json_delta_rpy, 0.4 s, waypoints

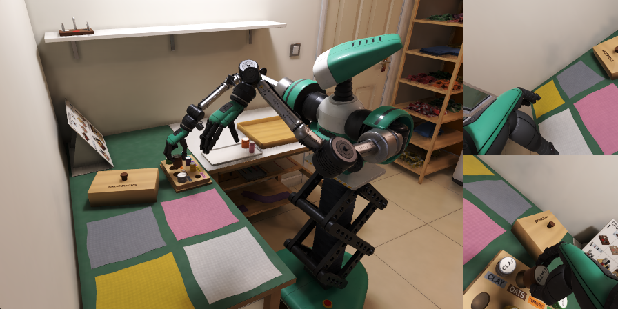R 558 -438 118, 0 -1 -100, 100 -8 0, 35, tips 15 20 124, 23 69 125, 6 71 125, -10 43 56, -22 42 51. L 566 -4 375, 0 1 -100, -100 0 0, 96, tips 15 12 123, 21 -106 124, 4 -106 125, -13 -107 122, -28 -104 102. Base. Camera 992 795 815, -45 -76 -47, -86 50 0

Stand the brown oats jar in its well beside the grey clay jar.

{"right": {"position": {"x": 2.2, "y": 0.3, "z": -33.0}, "rotation": {"roll": 0.1, "pitch": -0.5, "yaw": 0.0}, "grip": 0.21, "thumb": {"thumb_x": 0.7, "thumb_y": 22.0, "thumb_z": -5.1}, "index": {"index_x": -1.2, "index_y": -9.0, "index_z": -2.1}, "middle": {"middle_x": -0.1, "middle_y": -12.1, "middle_z": -4.1}, "ring": {"ring_x": -0.2, "ring_y": -0.6, "ring_z": 0.1}, "little": {"little_x": 0.4, "little_y": 0.0, "little_z": 0.1}}, "left": {"position": {"x": -0.8, "y": -0.4, "z": 0.5}}, "base": {"forward": 0.0, "left": -0.1, "turn_left": 0.0}}
